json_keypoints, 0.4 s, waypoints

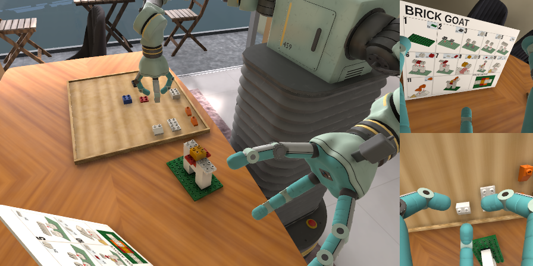R 473 -212 848, 0 0 -100, -71 71 0, 41, tips 0 -30 133, 24 14 132, -24 14 132. L 539 399 1049, 92 -2 -39, 30 -57 76, 142, tips 0 82 147, 71 -41 147, -71 -41 147. Base. Camera 718 524 1345, -38 -66 -65, -88 47 4
{"right": {"points": [473.1, -211.8, 967.6, 494.6, -233.8, 847.6, 451.2, -190.3, 847.6], "thumb": [0.0, -29.8, 132.6], "index": [24.4, 14.1, 131.9], "middle": [-24.4, 14.2, 132.1]}, "left": {"points": [428.1, 401.3, 1095.3, 563.4, 352.3, 1110.7, 514.0, 444.9, 987.2], "thumb": [0.0, 82.0, 146.6], "index": [71.1, -41.0, 146.5], "middle": [-71.1, -41.0, 146.5]}, "base": [0.0, 0.0, 0.000]}

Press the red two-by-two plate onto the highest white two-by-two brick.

{"right": {"points": [473.0, -287.3, 946.9, 478.8, -318.4, 827.0, 466.6, -256.6, 826.9], "thumb": [0.0, -30.0, 132.5], "index": [25.5, 14.8, 132.2], "middle": [-25.3, 15.1, 132.4]}, "left": {"points": [428.0, 401.0, 1095.5, 563.3, 352.0, 1110.9, 513.9, 444.6, 987.4]}, "base": [0.0, 0.2, 0.000]}
